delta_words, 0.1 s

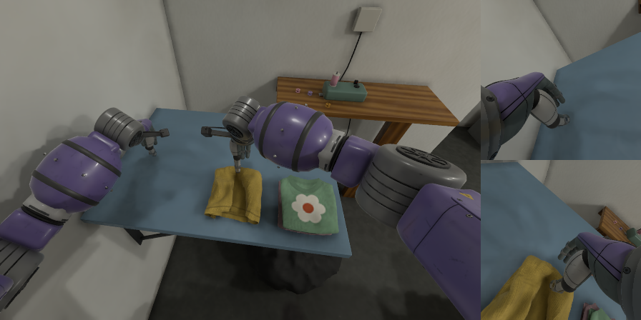R -6 479 426, -1 98 -19, 4 19 98, 50, tips 15 14 124, 21 79 126, 4 79 126, -12 80 122. L -271 462 471, -4 99 14, 28 14 -95, 27, tips 15 -26 124, 21 -68 125, 4 -68 125, -13 -68 122. Base. Head 8 48. Camera 545, 0 74 67, 100 0 0

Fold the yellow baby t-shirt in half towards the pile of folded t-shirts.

R right 17 up 13 near 6 tipaway 2 ccw 5 open 1t500500500i500500500m500500500r500500500 L right 0i500500500m500500500r500500500 B500500500
